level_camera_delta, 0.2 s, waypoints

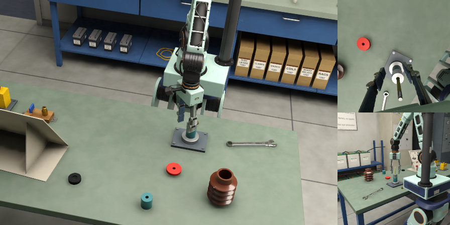R 149 1087 1246, 1 100 0, -51 0 86, 59. Base. Camera 1205, 5 64 77, 100 -8 0

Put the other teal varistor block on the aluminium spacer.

R459504467500500500501
